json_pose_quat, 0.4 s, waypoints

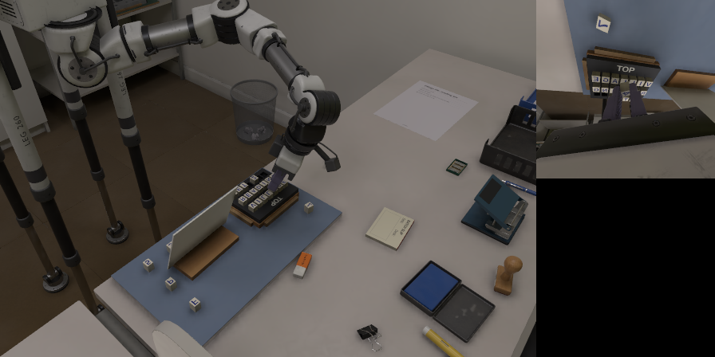R 736 81 841, -35 -13 -93, 34 -94 0, 15. Camera 1153 -535 1494, -44 62 -65, 81 58 1
{"arm": {"position": [0.736, 0.081, 0.841], "rotation": [0.034, 0.967, 0.170, -0.186], "gripper": 0.015}}

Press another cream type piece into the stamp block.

{"arm": {"position": [0.681, 0.117, 0.837], "rotation": [0.105, 0.825, 0.532, -0.160], "gripper": 0.000}}
